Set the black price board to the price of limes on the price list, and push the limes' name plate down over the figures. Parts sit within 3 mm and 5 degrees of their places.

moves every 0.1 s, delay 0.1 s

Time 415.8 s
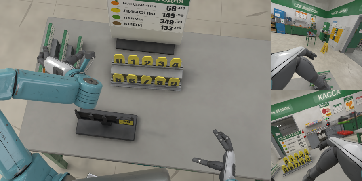C569 R560800315434542563564486576096t515488623i521606624m504606625e575796194 L446744375506561579600500492096t515512623i521394624m504394625e409684322

hold
B500498503
B500494512
B500488524
B500482536
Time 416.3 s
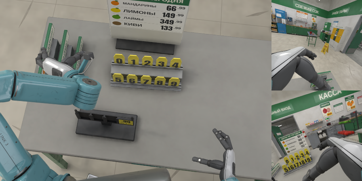C569 R560800316433542561562486577096t515488623i521606624m504606625e576796195 L445744374504561579600500494096t515512623i521394624m504394625e409684320

B500476547
B501471556
B501468564
B501465570
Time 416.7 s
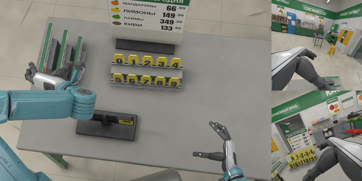C569 R559800322424542551549486586096t515488623i521606624m504606625e591796204 L436744362493561579600500509096t515512623i521394624m504394625e408684305

B502462575
B502461577
B502461577
B502462575
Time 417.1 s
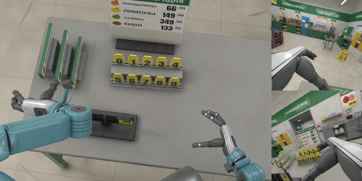C569 R556800331415542532529486595096t515488623i521606624m504606625e613796223 L427744342475561575595500531096t515512623i521394624m504394625e412684281

B502464572
B501467567
B501471559
B501475550
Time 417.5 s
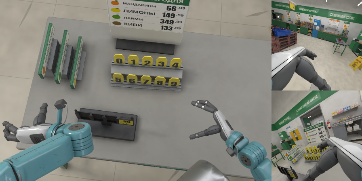C569 R551800339410542513508486599096t515488623i521606624m504606625e630796246 L423744323460561568586500551096t515512623i521394624m504394625e421684259

B500480540
B500485529
B500491517
hold
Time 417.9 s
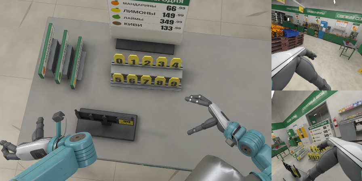C569 R547800342409542503497486599096t515488623i521606624m504606625e638796261 L422744312452561563580500560096t515512623i521394624m504394625e429684247

hold
hold
hold
hold
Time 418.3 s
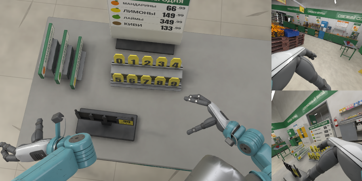C569 R547800342409542503497486599096t515488623i521606624m504606625e638796262 L422744312452561563580500560096t515512623i521394624m504394625e429684247

R499504508500501499500t500504501i500497501m500496500
R498508517499502498500t500509501i500491501m500491500
R497512528499503498500t500511501i500489501m500488500
R496514535498504498500t500513500i500488500m500488500
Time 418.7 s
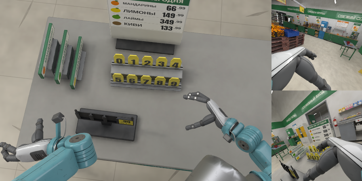C569 R547802347410543504498487599090t515495624i521598626m504600625e636798264 L422744312452561563580500560096t515512623i521394624m504394625e429684247

R495515539498505497500t500512500i500489500m500488500
R494514541498505497500t500512500i500489500m500488500
R492512544499504497500t500513500i500489500m500488500
R490510546498504496500t500512500i500489500m500488500
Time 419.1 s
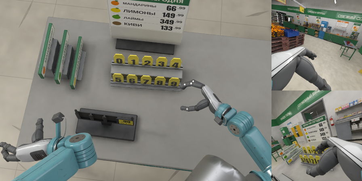C569 R544808364412547509504489599060t515510624i521584626m504584625e628803276 L422744312452561563580500560096t515512623i521394624m504394625e429684247

R488508547498504496500t500510500i500488500m500488500
R487505547498504497500t500509500i500488500m500488500
R486501546498504497500t500509500i500494500m500495500
R485498545498504497500t500503500i500495500m500495500
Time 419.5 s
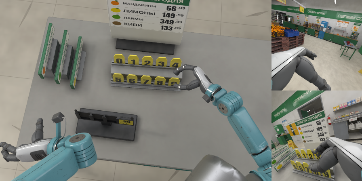C569 R539812384415551511508492599032t515522625i521569626m504569625e617806292 L422744312452561563580500560096t515512623i521394624m504394625e429684247

R484496543497503497500t500504500
R483495540497502497500t500503499i500495499m500497499
R485498535498502497500t501514496i500490497m500495498
R487504528499502497500t500501500i500500499m500499500
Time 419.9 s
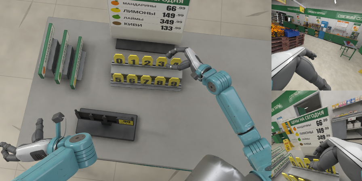C569 R532810402417555512512496599022t515528624i521564625m504566625e606803308 L422744312452561563580500560096t515512623i521394624m504394625e429684247

R491508520499502498500i500503501m500501501
R495510512
R498507505i500502501
hold
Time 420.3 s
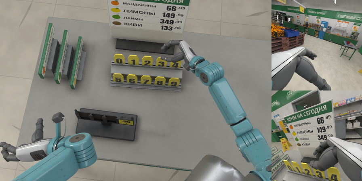C569 R529814409419557513513497599022t515529624i521565625m504565625e599800315 L422744312452561563580500560096t515512623i521394624m504394625e429684247

hold
R500506499t500503500i500497500m500497500
R500513500500500499500t500505500i500495500m500495500
R499519500t500505500i500494500m500495500
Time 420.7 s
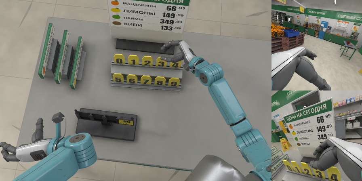C569 R529815409419557513513497599020t515530624i521564626m504564625e599800315 L422744312452561563580500560096t515512623i521394624m504394625e429684247

R500521500t500504500i500494500m500495500
R500520500t500504500i500494500m500495500
R500516500t500504500i500494500m500495500
R500509500t500504500i500494500m500494500
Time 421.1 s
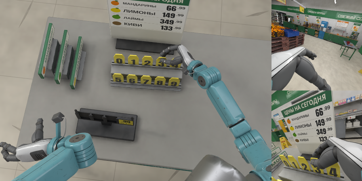C569 R528824409419558513513496599007t515535624i521557626m504558626e598801315 L422744312452561563580500560096t515512623i521394624m504394625e429684247

Rt500504500i500494500m500494500
Ri500497499
Rt500504498i500496498m500500499
Rt501509497i499495498m500499498
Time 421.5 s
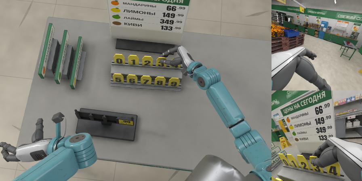C569 R528825409419558513513496599001t515536625i521552626m504553626e598801315 L422744312452561563580500560096t515512623i521394624m504394625e429684247

Rt501511496i499493497m500498498
R500494500
R500486500i499492497m500496498
R500476500
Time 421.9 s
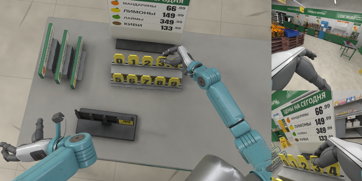C569 R528823409419558513513496599000t515538624i521552625m504553625e598801315 L422744312452561563580500560096t515512623i521394624m504394625e429684247

R500467500500501500500
R500458500
R499455500
R499460500
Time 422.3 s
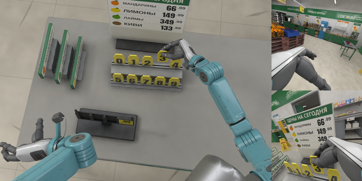C569 R528809409419558514514496599000t515538624i520552626m504553625e598800316 L422744312452561563580500560096t515512623i521394624m504394625e429684247

R500470500500501500500
R500483500
hold
hold
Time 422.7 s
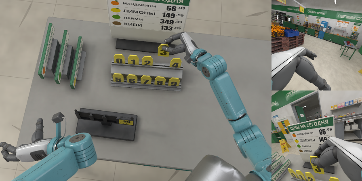C569 R528798409420558515515496599000t515538624i520552626m504553625e597798318 L422744312452561563580500560096t515512623i521394624m504394625e429684247

hold
R492496494
R482491487500500499500
R470488478500500498500e489501499
R463487472500501497500e493498504
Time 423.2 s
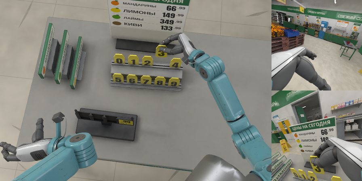C569 R525796407420558514515496599000t515538624i520552626m504553625e595799318 L422744312452561563580500560096t515512623i521394624m504394625e429684247

R458490468500501497500e495495507
R456494467499500498500e493493509
R454497466499500498500t501510497m501498499e489492510
R453498465500500498500e485491511
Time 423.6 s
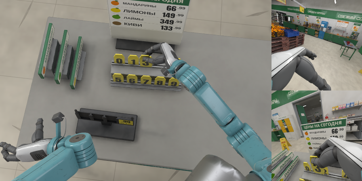C569 R508792394422561515516496599000t515538624i520552626m504553625e592797320 L422744312452561563580500561096t515512623i521394624m504394625e429684247

R453499465500500498500e482488513
R455500466499500498500e475489509
R456500466499500498500e466494499
R454500465500500498500e460497491
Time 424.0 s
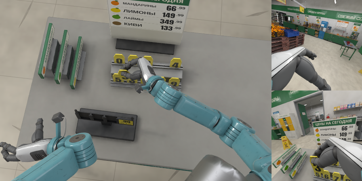C569 R489792379425564516517496598000t515538624i520552626m505553625e584793324 L422744312452561563580500561096t515512623i521394624m504394625e429684247

R454499465500500498500e458494489
R454499466500500498500e462486496
R456501467499501497500e466478505
R459504469e467474508
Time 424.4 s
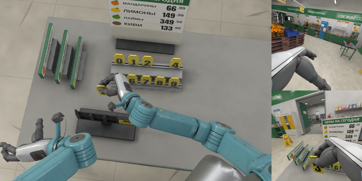C569 R469792364427566516517496598000t515538624i520552626m505553625e567790321 L422744312452561563580500561096t515512623i521394624m504394625e429684247

R464510473500500498500e471477504
R470516477500500498500e475481500
R479519484499500498500e482486499
R488517491e490491500
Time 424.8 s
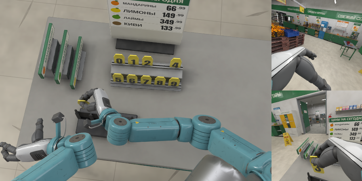C569 R454796353429569517518495598000t515538624i520552626m505553625e555781322 L422744312452561563580500561096t515512623i521394624m504394625e429684247

R495511496e496496500
Re499499500
hold
hold
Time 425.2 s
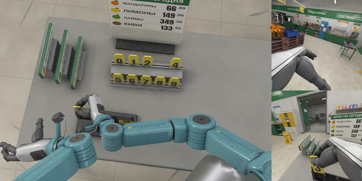C569 R451801350430569516518496598000t515538624i520552626m505553625e552778322 L422744312452561563580500560096t515512623i521394624m504394625e429684247

hold
R500502502
R500504503500501499500e499496503
R500505504e498494504
R500504503499501499500e499495503
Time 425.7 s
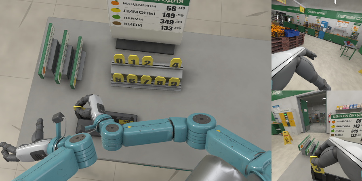C569 R451802351430570516518496598000t515538624i520552626m505553625e552778323 L422744312452561563580500560096t515512623i521394624m504394625e429684247

R500504503e499496503
R500504502e499496503
R500504501e500496503
R500503501e500496503
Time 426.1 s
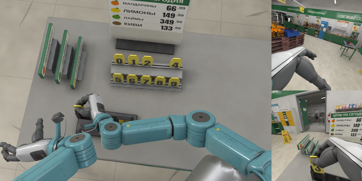C569 R451804352431570516519496598000t515538624i520552626m505553625e551776324 L422744312452561563580500560096t515512623i521394624m504394625e429684247

R500503501e500496504
R501502503e500495505
R501501504e500494505
R500500503500500501500e500496503
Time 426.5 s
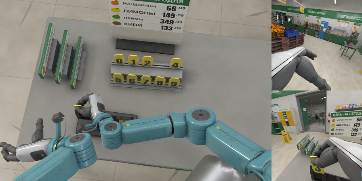C569 R451805353431570516519496598000t515538624i520552626m505553625e552774326 L422744312452561563580500560096t515512623i521394624m504394625e429684247

R499501501500500502500
R499500501500500503500
R500501500500500504500
R502502500501500505500
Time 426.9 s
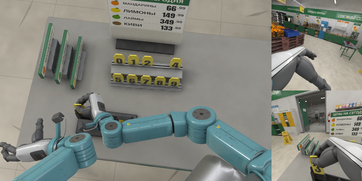C569 R450805353429568516520497598000t515538624i520552626m505553625e552773326 L422744312452561563580500560096t515512623i521394624m504394625e429684247

R504503500501500506500
R504504499501500506500
R504504498501500505500
R504505498501500504500
